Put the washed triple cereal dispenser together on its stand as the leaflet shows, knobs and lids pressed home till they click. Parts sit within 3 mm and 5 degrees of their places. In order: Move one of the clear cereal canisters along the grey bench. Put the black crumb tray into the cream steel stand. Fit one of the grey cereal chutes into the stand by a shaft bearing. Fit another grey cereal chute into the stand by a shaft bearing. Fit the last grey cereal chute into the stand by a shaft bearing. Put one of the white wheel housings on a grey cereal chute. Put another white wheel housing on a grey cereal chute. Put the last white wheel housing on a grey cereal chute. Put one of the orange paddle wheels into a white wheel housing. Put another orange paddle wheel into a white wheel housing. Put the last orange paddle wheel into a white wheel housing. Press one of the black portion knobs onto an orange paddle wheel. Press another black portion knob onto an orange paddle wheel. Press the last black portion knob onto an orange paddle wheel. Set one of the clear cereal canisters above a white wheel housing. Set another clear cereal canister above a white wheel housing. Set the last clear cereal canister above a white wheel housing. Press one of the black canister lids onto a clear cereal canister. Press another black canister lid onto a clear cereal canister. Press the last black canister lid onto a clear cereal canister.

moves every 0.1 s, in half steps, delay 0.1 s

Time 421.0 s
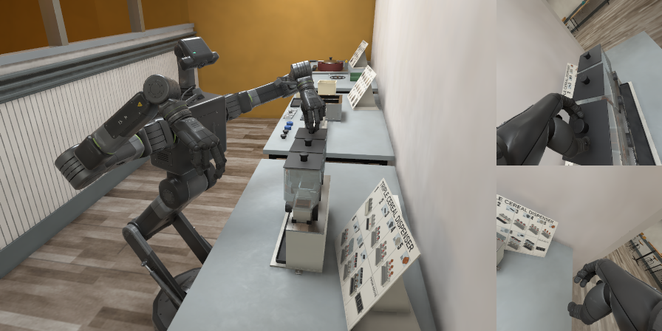C523 R473589457502600497581496441036t515521624i524573625m506573625r490540566l479539560e389588473 L555605589507600496477505597036t515479625i523427625m507427626r490460566l479461559e543586687

L499436502
L500416500
L500404500
L499406502e504454471
L499410502
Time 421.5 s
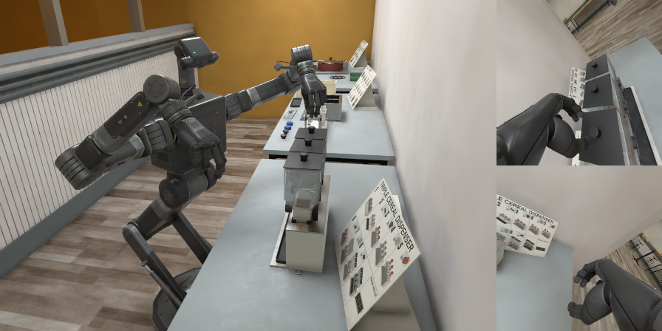C523 R473589457502600496581496441036t515521624i524573625m506573625r490540566l479539560e389588473 L555589589507600496477506597036t515479625i523427625m507427626r490460566l479461560e545580682

L499424502
L499448502
L500468503
hold
hold
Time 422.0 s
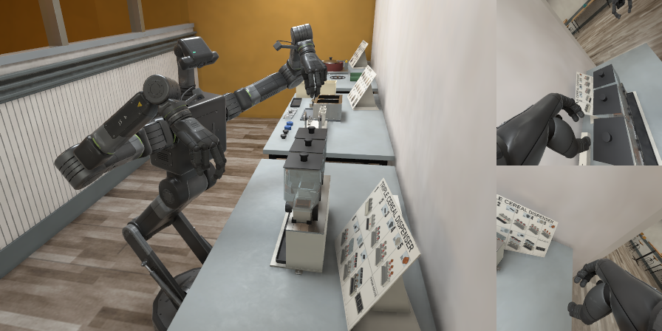C523 R473589457502600497581496441036t515521624i524573625m506573625r490540566l479539560e389588473 L554572589507600496477505597036t515479625i523427625m507427626r490460566l479461560e546572677

hold
hold
hold
hold
hold
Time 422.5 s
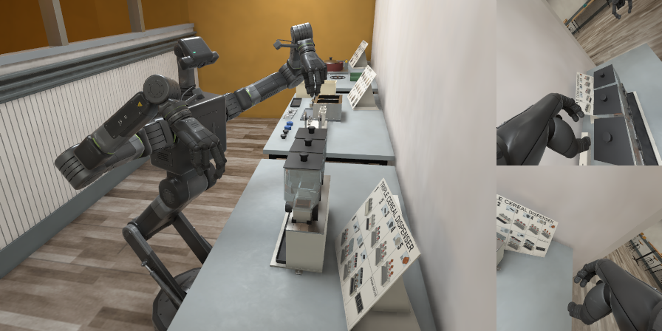C523 R473589457502600497581496441036t515521624i524573625m506573625r490540566l479539560e389588473 L555572589507600496477505597036t515479625i523427625m507427626r490460566l479461560e546572677

hold
hold
hold
hold
hold
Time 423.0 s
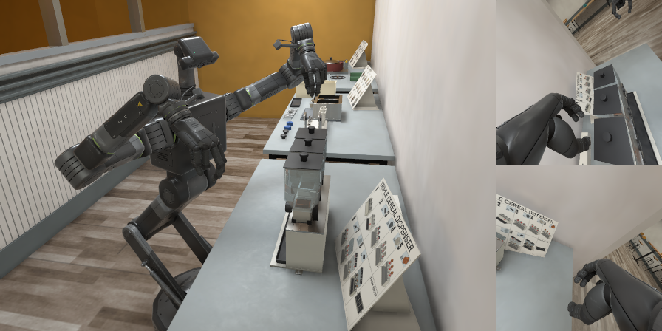C523 R473589457502600497581496441036t515521624i524573625m506573625r490540566l479539560e389588473 L555572589507600496477505597036t515479625i523427625m507427626r490460566l479461560e546572677

done
